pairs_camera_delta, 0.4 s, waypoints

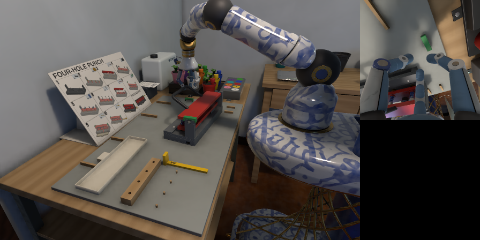R 44 -164 1111, 4 90 44, 98 -12 17, 31, tips 0 -23 147, 20 12 147, -20 12 147. Base. Camera 453, -3 -89 -45

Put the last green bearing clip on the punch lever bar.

position x=+0 y=+21 z=+33 rotation rx=+0.7 ry=+2.0 rz=+1.4 thumb thumb_x=+0 thumb_y=+1 thumb_z=+0 index index_x=+0 index_y=+0 index_z=+0 middle middle_x=+0 middle_y=-1 middle_z=+0 | base forward=+0 left=+0 turn_left=+0.0
